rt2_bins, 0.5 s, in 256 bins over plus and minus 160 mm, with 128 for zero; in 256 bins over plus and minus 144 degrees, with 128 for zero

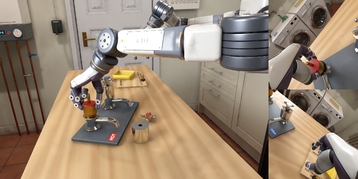R 543 5 172, 0 0 -100, 93 36 0, 25, tips 15 19 124, 15 75 126, 7 44 74, -10 40 66, -21 40 59. L 631 395 95, 0 -1 -100, -100 -3 0, 35, tips 14 -21 124, 24 -70 125, 6 -70 125, -10 -40 60, -21 -39 54. Base. Camera 335 944 368, 24 -91 -35, -97 -24 -4

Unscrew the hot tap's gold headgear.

0 128 128 128 128 128 128 187 128 128 128 128 128 128 128 128 128 128 128 128 128 128 128 128 128 128 128 128 179 202 128 128 128 128 128 128 128 128 128 127 127 127 128 127 127 128 128 128
